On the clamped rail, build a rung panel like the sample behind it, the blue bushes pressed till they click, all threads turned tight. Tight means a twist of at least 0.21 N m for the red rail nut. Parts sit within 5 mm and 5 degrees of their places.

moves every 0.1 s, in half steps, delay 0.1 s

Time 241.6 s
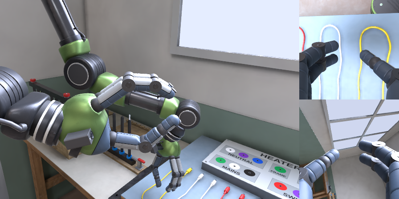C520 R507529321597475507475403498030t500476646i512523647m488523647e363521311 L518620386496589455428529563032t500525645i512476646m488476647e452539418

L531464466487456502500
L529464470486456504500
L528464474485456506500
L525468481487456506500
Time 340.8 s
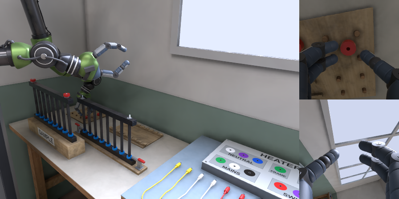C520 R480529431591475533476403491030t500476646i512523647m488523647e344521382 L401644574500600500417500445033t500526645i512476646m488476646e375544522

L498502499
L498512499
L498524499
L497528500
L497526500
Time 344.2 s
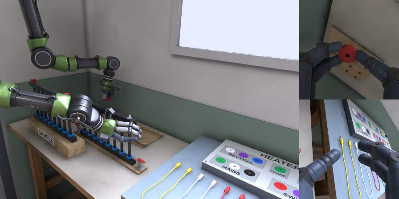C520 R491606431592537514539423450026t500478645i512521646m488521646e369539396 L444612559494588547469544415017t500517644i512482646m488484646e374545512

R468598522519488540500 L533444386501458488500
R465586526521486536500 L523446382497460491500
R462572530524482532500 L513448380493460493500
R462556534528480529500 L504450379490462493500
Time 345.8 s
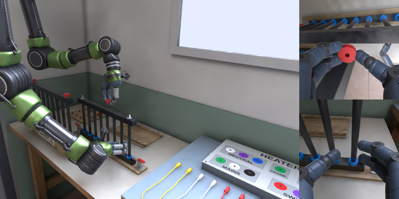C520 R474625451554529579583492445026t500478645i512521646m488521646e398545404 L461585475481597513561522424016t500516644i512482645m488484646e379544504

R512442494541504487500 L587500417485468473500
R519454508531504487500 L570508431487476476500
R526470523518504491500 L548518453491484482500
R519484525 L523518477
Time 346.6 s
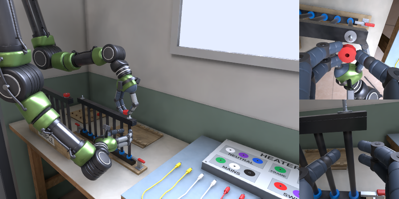C520 R479612454557500582582500443026t500478645i512521646m488521646e407545403 L480588456499600501579501439016t500517644i512482645m488484646e387543499

hold
hold
L496498502
R497498500
hold
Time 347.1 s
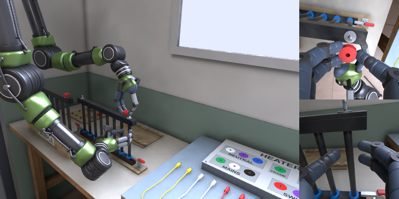C520 R479612454557500582582500443026t500478645i512521646m488521646e407545403 L480588456499600500579500439017t500517645i512483646m488484646e387543499

hold
R509498516 L512500511504500505500
R518496530 L522502520507500507500
R517496529 L522502518507500507500
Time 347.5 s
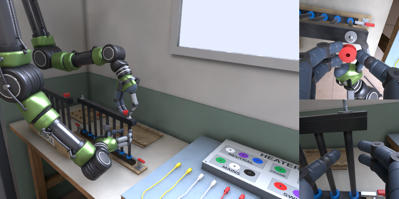C520 R479612454557500582582500443026t500478645i512521646m488521646e407545404 L480588457499600501579501439017t500517645i512483646m488484646e388543499

R509498516
hold
R497498500500500500500 L494498501
R496498499
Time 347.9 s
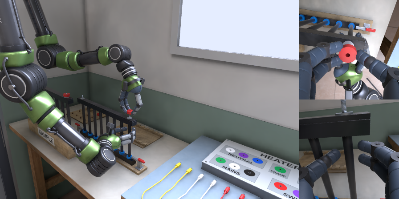C520 R482612458557500582582500443026t500478645i512521646m488521646e409545404 L484589459495600504579506439017t500517645i512483646m488484646e392541498

hold
hold
L499500502
L498500503
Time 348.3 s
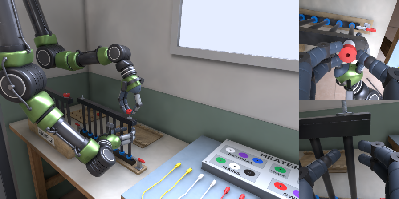C520 R482612458557500582582500443026t500478645i512521646m488521646e409545404 L483589459495600504579506439017t500517645i512483646m488484646e392541498

hold
hold
hold
hold
hold
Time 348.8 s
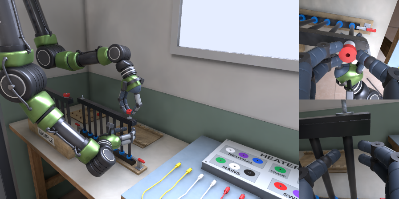C520 R482612458557500582582500443026t500478645i512521646m488521646e409545404 L483589459495600504579506439017t500517645i512483646m488484646e391541498

L498500499
L498502499
L497504498
L497506500
L497510500
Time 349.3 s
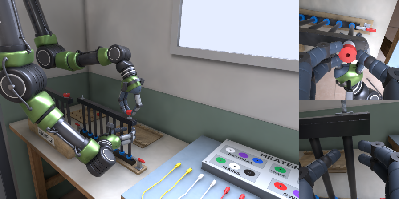C520 R482612458557500582582500443026t500478645i512521646m488521646e409545404 L483589459495600504579506439017t500517645i512483646m488484646e391541498

L497512500
L497512500
L497512500
L497512500
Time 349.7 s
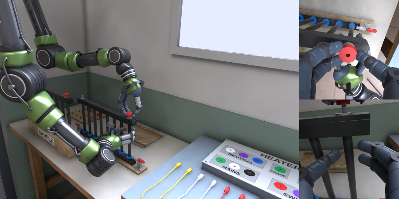C520 R482612458557500582582500443026t500478645i512521646m488521646e409545404 L483592459495600504579506439017t500517645i512483646m488484646e391541498

L497510500
hold
L497498500t500487495i500511496m500512495
Lt500486494
Lm500513495
hold
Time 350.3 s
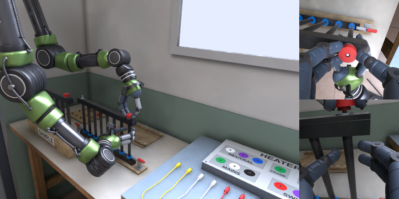C520 R482612458557500582582500443026t500478645i512521646m488521646e409545404 L483593459495600504579506439016t500517644i512483646m488484646e391542498

Lt500487495i500512496
hold
Rt500502500i500498500m500498500 Lt500488496i500510496m500512495
Rt500505500i500496500m500496500 Lt500487495i500511496
Li500512496m500513495
Rt500505500i500496500m500496500
Rt500505500i500496500m500496500
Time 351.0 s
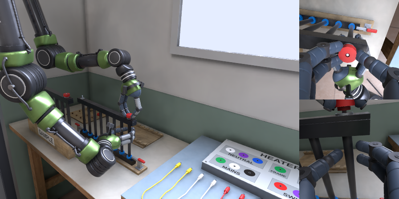C520 R482612458557500582582500443019t500482645i512518646m488518646e409545404 L483593459495600504579506439016t500517644i512483646m488484646e391542498

Rt500505500i500496500m500496500
Rt500505500i500496500m500496500
Rt500499500i500496500m500496500
Rt500501499i500501500m500501500
Rt500510496i500495498m500495498
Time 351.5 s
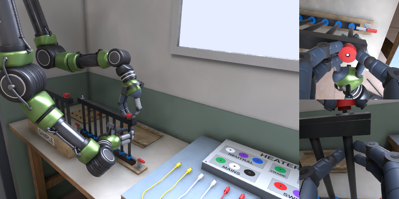C520 R482612458557500582582500443012t500485646i512514647m488514647e409545404 L483593459495600504579506439016t500517644i512483646m488484646e391542498

Rt500520491i500488495m500488495
Rt500526486i500481491m500481491
Rt500524487 L496500502500504500500
R500498500i500482492 L496500502499538502500
R502500501 L496500502498582503500
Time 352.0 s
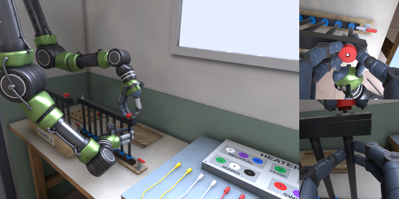C520 R482612458557500582582500443008t500488645i512513646m488513646e409545404 L483593459496600504577506437016t500517644i512483646m488485646e391542498

Rm500482492 L499500502495614504500t500484494i500513495m500514494
L499498502492628504500t500482492i500515494m500516493
L499498502491632506500t500479491i500517493m500518492
L499498502493632507500
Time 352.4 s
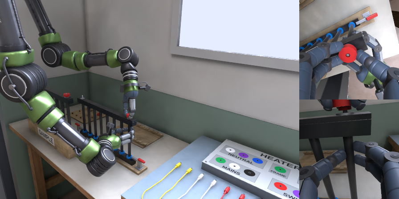C520 R482612458557500582582500443008t500488645i512513646m488513646e410545404 L483593459496600504520505402016t500517644i512483645m488485646e397539498

L500498500494632505500
L498498499494628505500t500481492i500516494m500516492
L497498498495594504500t500486495i500512496m500513495
L497498498495550504500
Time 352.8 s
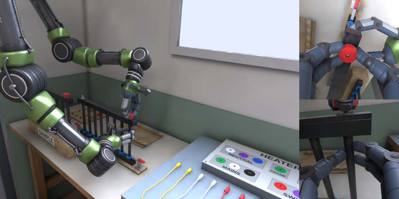C520 R482612458557500582582500443008t500488645i512513646m488513646e410545404 L483593459496600504443501417016t500517644i512483645m488485645e411533495

Lt500487495i500511496m500512495
Lt500486495
hold
Lt500488496i500509497m500510496
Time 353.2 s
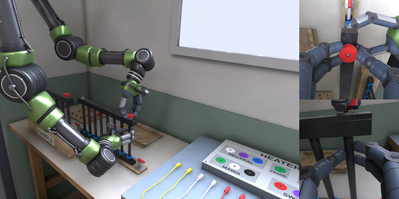C520 R482612458558500582582500442008t500488645i512513646m488513646e410545404 L483593459495600503433499426016t500518645i512483645m488485646e415531494

L497498500t500495498i500504499m500504498
L496496502501498498500t500501500i500499500m500499500
L496496502504464498500t500502500i500498500m500498500
L496496502505420496500t500503500i500497500m500497500
L496498502505386496500
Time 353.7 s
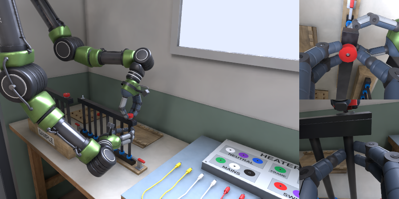C520 R482612458557500582582500443008t500488644i512513646m488513646e410545404 L483593459496600504443501418021t500520645i512481646m488483646e413532494

L496498502503372495500
L496498502503370495500i500501500
L497498500503370495500i500501500
L496498499506370495500
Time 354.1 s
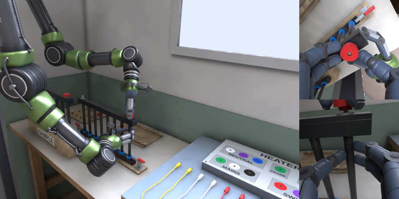C520 R482612458557500582582500443008t500488644i512513646m488513646e410545404 L483593460495600504517505402024t500522645i512480646m488481646e401538498

L498498499506372495500
L500498497503406495500
L498498499501450496500
hold
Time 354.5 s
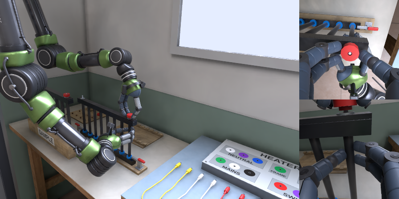C520 R482612458557500582582500443008t500488644i512513646m488513646e410545404 L483593459495600503576506435025t500522645i512480646m488481646e392541498

Rt500522489i500481492 L497500500
hold
Lt500501500i500500501m500501501
L499500502496500495500i500503501m500503501
L499500502494500491500
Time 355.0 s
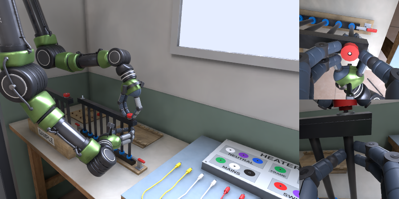C520 R482612458557500582582500443008t500488644i512513646m488513646e410545404 L483593459496600503578505438025t500523645i512480646m488481646e391542498

L499500502494500491500i500504500m500504500
L499500502496502495500t500496499i500503499m500503499
L499500502498536499500t500486495i500510496m500510496
L499500502500580500500t500478491i500516493m500515493
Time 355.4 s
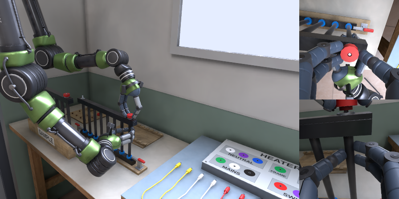C520 R482612458557500582582500443008t500488644i512513646m488513646e410545404 L483593459500600500577500437021t500522645i512483646m488485646e389542499

L500500500500614500500t500485494i500512495m500511495
L500498500498628499500t500484494i500513495m500513495
L498498499497632500500t500482493i500515494m500515494
L498498499497632500500t500480491i500517493m500516493
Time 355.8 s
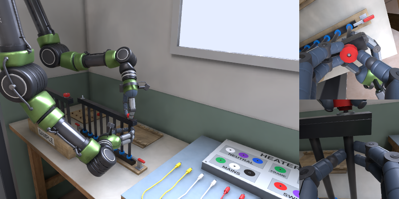C520 R482612458557500582582500443008t500488645i512513646m488513646e410545404 L483593459500600501520501402016t500519644i512484646m488486645e395540499

L498498499499632502500
L500498500500630500500
L498496499499596502500
L498496499499552502500
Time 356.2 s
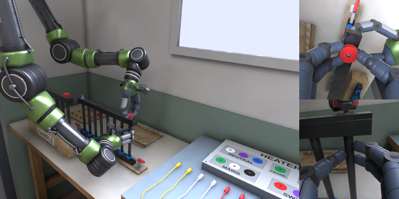C520 R483612458558500582582500442008t500488644i512513646m488513646e410545404 L484593459501600500443501418016t500518643i512484646m488486645e408535496

hold
Lt500485494i500514495m500513495
Ri500480491m500481492 Lt500488496i500512496m500511496
Lt500489497i500510497m500510497
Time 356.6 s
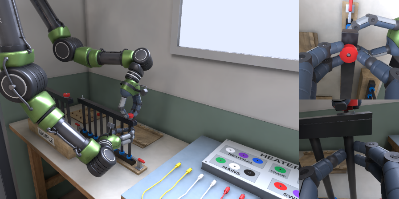C520 R482612458558500582582500442008t500488644i512513646m488513646e410545404 L484593459500600500432500426016t500518643i512484646m488486645e412532495

R496500502 L497496500t500495499i500504499m500504499
R495500504 L497496500500496500500t500500499i500500499m500500499
R493500503 L497496500500462500500t500501499i500498499m500499499
L499496502500418500500t500502499m500498499
L499496502498386499500i500499500m500499500
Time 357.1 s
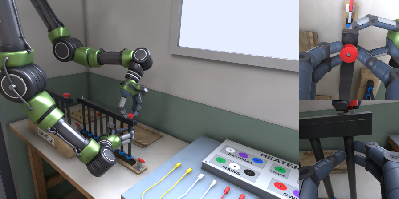C520 R482612458558500582582500442008t500488644i512513646m488513646e410545404 L484593459500600500437500422020t500520644i512482646m488484646e411533495

L496498502498372499500
L494500501498370499500t500499500m500501500
L494500501500368500500m500502499
L496500499500368500500m500503499
